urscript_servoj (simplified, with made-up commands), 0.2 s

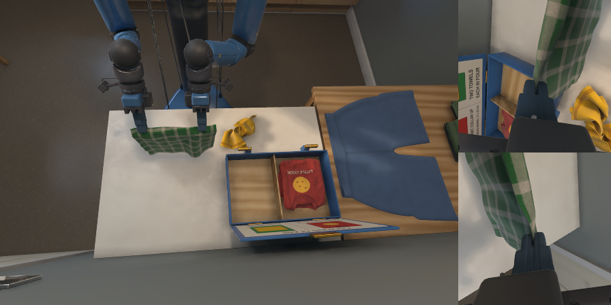R joints -18 -11 142 -10 -97 -77, 431 -144 250, 59 1 -81, 81 0 59, 2. L joints -38 -3 135 -22 -102 -62, 431 46 251, 59 0 -81, -81 -1 -59, 2. Torso joints 727. Base. Camera 751 64 947, -31 9 -95, 6 100 7
right: servoj([-0.3090, -0.1858, 2.4834, -0.1753, -1.6904, -1.3426])
right: rq_move(249)
left: servoj([-0.6571, -0.0526, 2.3565, -0.3769, -1.7716, -1.0831])
left: rq_move(249)
set_torso([0.727])
set_base([0.000, 0.000, 0.0000])

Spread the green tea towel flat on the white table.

right: servoj([-0.3092, -0.1865, 2.4838, -0.1757, -1.6890, -1.3424])
right: rq_move(255)
left: servoj([-0.6575, -0.0532, 2.3567, -0.3777, -1.7704, -1.0828])
left: rq_move(255)
set_base([0.000, 0.000, -0.0002])
